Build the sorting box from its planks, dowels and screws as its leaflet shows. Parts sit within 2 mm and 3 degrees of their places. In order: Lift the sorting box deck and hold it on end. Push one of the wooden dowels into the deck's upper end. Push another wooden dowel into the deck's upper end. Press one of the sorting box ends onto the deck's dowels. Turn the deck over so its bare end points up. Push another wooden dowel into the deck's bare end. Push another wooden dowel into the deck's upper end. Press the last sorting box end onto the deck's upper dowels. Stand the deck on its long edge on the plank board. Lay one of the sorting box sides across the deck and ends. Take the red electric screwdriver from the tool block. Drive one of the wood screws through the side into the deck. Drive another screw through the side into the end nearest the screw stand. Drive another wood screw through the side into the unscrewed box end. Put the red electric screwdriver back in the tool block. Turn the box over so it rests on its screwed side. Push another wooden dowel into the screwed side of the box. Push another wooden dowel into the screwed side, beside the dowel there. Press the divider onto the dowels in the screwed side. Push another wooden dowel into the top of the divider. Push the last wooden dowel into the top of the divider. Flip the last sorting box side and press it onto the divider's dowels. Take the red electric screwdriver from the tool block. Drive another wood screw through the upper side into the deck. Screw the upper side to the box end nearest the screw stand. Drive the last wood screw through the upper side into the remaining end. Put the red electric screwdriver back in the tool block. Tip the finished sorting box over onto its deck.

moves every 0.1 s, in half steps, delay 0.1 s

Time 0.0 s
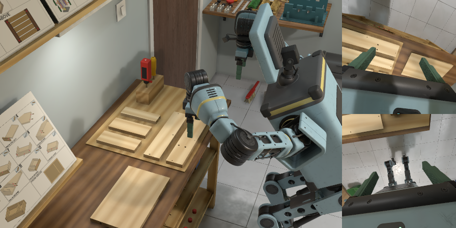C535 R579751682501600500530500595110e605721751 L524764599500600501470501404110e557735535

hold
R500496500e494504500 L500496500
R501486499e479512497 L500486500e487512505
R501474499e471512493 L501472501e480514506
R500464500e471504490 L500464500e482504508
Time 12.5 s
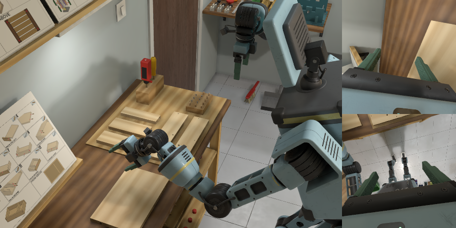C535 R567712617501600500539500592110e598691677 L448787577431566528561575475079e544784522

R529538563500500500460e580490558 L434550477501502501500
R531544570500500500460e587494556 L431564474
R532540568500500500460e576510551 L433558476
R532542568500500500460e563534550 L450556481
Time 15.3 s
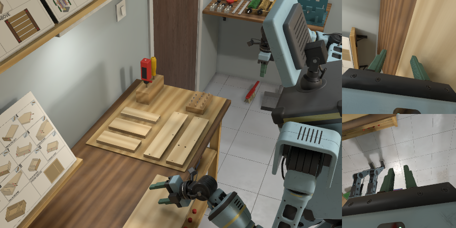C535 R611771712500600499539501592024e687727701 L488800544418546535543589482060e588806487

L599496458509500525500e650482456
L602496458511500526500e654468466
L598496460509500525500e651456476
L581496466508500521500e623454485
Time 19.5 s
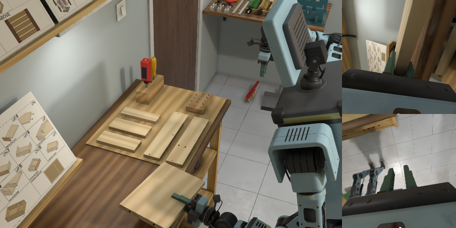C535 R611771712500600500539500592024e687727701 L502798541415488552482598493018e616802476

L509434511490522532500e462480456
L515440516490522534500e459480459
L519446523490522534500
L527454530489524536500
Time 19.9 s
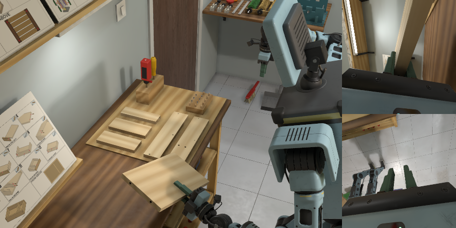C535 R611771712500600500539500592024e687726701 L503786544428477565462592490018e607797464

L534460537489526536500
L540470545487528537500
L546474551487530540500
L550480552487530540500
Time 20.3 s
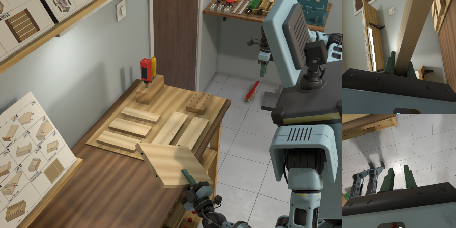C535 R611771712500600500539500592024e687727701 L511776552453468582435575491018e597792457

L550482552489528539500
L552482553489528539500
L550482552487528537500e444488508
L550482552486530539500
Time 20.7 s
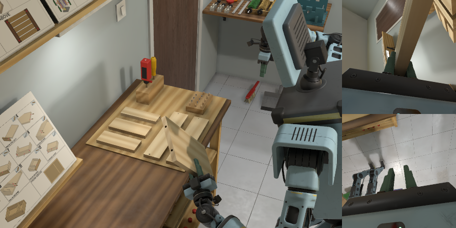C535 R611771712500600500539500592024e687727701 L522773564482469593415552501018e584788456

L550484552487530540500
L550484549489530539500
L550484549489530539500
L550484549489528539500
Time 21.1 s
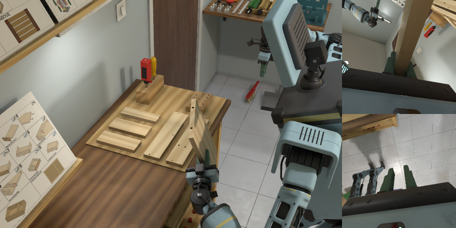C535 R611771712500600500539500592024e687727701 L533771574512481597405527517018e570783457

L546486548489528536500
L537488540493522529500
L525490529495516520500
L515492514499508510500
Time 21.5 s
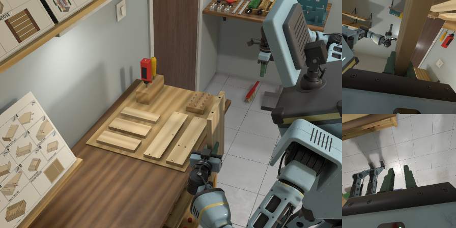C535 R611771712500600500539500592024e687727701 L543769584535498594407504535018e556777463

hold
hold
hold
hold
